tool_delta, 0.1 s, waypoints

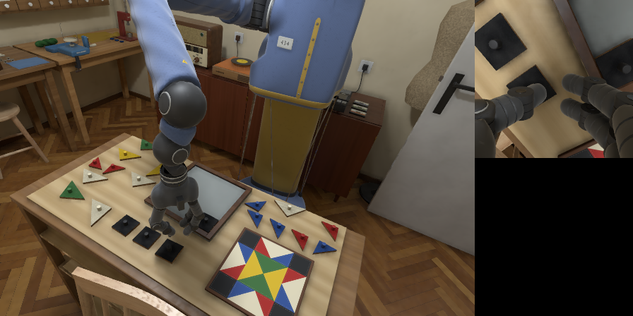R -104 587 447, 1 100 1, 89 -1 45, 16, tips 0 -20 177, 15 18 178, -15 19 178. Base. Camera 663, 6 60 80, 100 -9 0

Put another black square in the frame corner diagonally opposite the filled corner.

R487466511501499497499t500501500i500500500m500500500 B500501500
